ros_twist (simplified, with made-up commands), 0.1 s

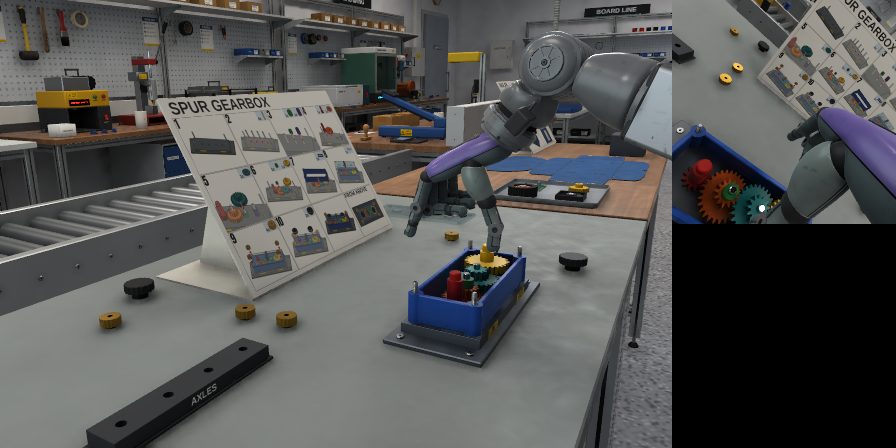R 631 119 944, 0 1 -100, 94 35 0, 61, tips 15 -7 122, 16 101 119, 7 36 86, -9 31 79, -18 32 70. Base. Camera 183 643 1137, 77 -59 -25, -61 -79 -2

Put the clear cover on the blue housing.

twist: {linear: {x: 0.010, y: 0.003, z: -0.007}, angular: {x: 0.00, y: 0.00, z: 0.00}}
gripper: {position: 0.061}
thumb: {thumb_x: 0.000, thumb_y: 0.000, thumb_z: 0.000}
index: {index_x: 0.000, index_y: 0.000, index_z: 0.000}
middle: {middle_x: 0.000, middle_y: 0.000, middle_z: 0.000}
ring: {ring_x: 0.000, ring_y: 0.000, ring_z: 0.000}
little: {little_x: 0.000, little_y: 0.000, little_z: 0.000}
cmd_vel: {linear: {x: 0.229, y: 0.044}, angular: {z: 0.00}}
